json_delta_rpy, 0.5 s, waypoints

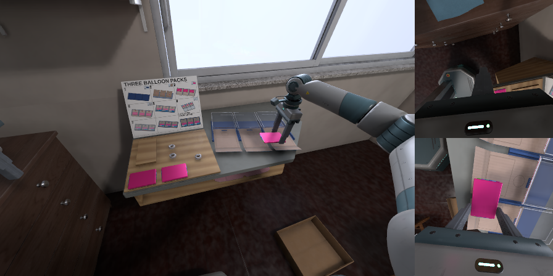R 656 -456 71, -1 1 -100, 100 -9 -1, 75. L 469 468 212, 0 0 -100, 100 0 0, 0. Base. Head -9 40. Camera 138 -13 556, 75 -12 -65, -16 -99 0

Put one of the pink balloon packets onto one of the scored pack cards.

{"right": {"position": {"x": 21.1, "y": -82.4, "z": -38.0}, "rotation": {"roll": -0.6, "pitch": -0.3, "yaw": -2.2}, "grip": 0.54}, "left": {"position": {"x": -0.2, "y": 0.6, "z": -0.3}, "rotation": {"roll": -0.1, "pitch": -0.1, "yaw": 0.0}}, "head": {"pan": 0.2, "tilt": 0.1}}
